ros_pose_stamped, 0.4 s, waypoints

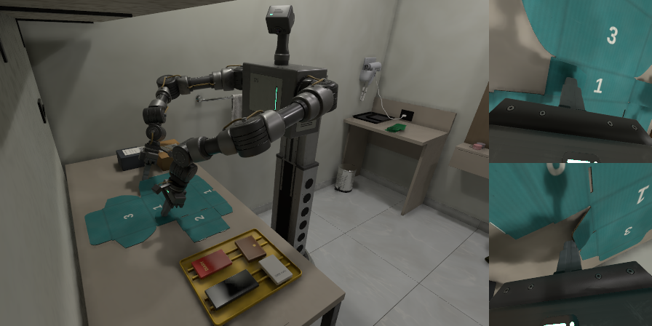R 631 -203 50, 42 19 -89, 10 96 26, 0. L 636 58 23, 34 -24 -91, -1 -97 25, 0. Base. Camera 867 903 633, -52 -74 -43, -82 57 2
right_pose: {position: {x: 0.6315, y: -0.2025, z: 0.0500}, orientation: {x: 0.076, y: 0.968, z: 0.116, w: 0.209}}
right_gripper: {position: 0.0000}
left_pose: {position: {x: 0.6357, y: 0.0584, z: 0.0228}, orientation: {x: 0.976, y: 0.016, z: 0.174, w: 0.127}}
left_gripper: {position: 0.0000}
base: {forward: 0.0000, left: 0.0000, turn_left: 0.000}

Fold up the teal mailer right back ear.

right_pose: {position: {x: 0.6333, y: -0.1450, z: 0.0670}, orientation: {x: 0.074, y: 0.968, z: 0.126, w: 0.204}}
right_gripper: {position: 0.0002}
left_pose: {position: {x: 0.6364, y: 0.0565, z: 0.0163}, orientation: {x: 0.976, y: 0.020, z: 0.174, w: 0.131}}
left_gripper: {position: 0.0002}
base: {forward: 0.0000, left: 0.0000, turn_left: 0.001}
